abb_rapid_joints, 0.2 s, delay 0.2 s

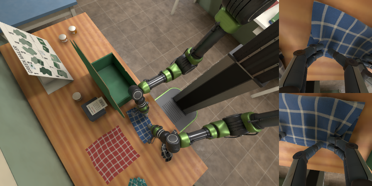R joints 7 3 83 47 -95 78, 465 -169 19, 0 13 -99, 8 -99 -13, 9, tips 0 -14 146, 12 13 146, -12 11 146. L joints -21 7 77 46 -65 107, 485 -33 19, 0 -14 -99, 14 -98 14, 10, tips 0 14 146, 12 -12 146, -12 -13 146. Torso joints 708. Base. Camera 666 -113 934, -28 -19 -94, -79 60 12
T_ROB_R: MoveAbsJ [6.9,2.5,82.8,46.6,-94.9,78.0], vmax, fine, tool0;
T_ROB_R: g_MoveTo 8.8;
T_ROB_R: Set_thumb [0.0,-13.9,145.6];
T_ROB_R: Set_index [11.5,12.9,146.2];
T_ROB_R: Set_middle [-11.5,11.1,145.7];
T_ROB_L: MoveAbsJ [-21.2,7.3,76.9,46.2,-65.3,106.6], vmax, fine, tool0;
T_ROB_L: g_MoveTo 9.6;
T_ROB_L: Set_thumb [0.0,14.2,145.7];
T_ROB_L: Set_index [11.5,-12.4,146.3];
T_ROB_L: Set_middle [-11.5,-12.6,146.4];
Set_torso [708.3];
Set_base [0.0,0.0,0.0];

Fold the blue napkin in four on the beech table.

T_ROB_R: MoveAbsJ [8.7,2.2,84.7,40.3,-96.4,77.7], vmax, fine, tool0;
T_ROB_R: g_MoveTo 11.4;
T_ROB_R: Set_thumb [0.0,-13.7,145.5];
T_ROB_R: Set_index [11.5,13.6,146.5];
T_ROB_R: Set_middle [-11.5,15.5,147.3];
T_ROB_L: MoveAbsJ [-19.5,6.8,78.9,40.5,-68.7,108.2], vmax, fine, tool0;
T_ROB_L: g_MoveTo 10.9;
T_ROB_L: Set_thumb [0.0,14.5,146.2];
T_ROB_L: Set_index [11.5,-14.0,147.0];
T_ROB_L: Set_middle [-11.5,-13.3,146.7];
